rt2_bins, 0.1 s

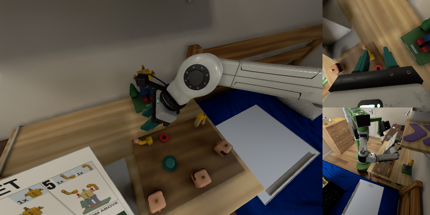R 668 329 138, -20 54 -82, 94 35 0, 42. Base. Head 20 53. Camera 512 220 454, 57 21 -80, 34 -94 0

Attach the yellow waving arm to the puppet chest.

0 125 125 126 127 128 143 134 128 128 128 128 128
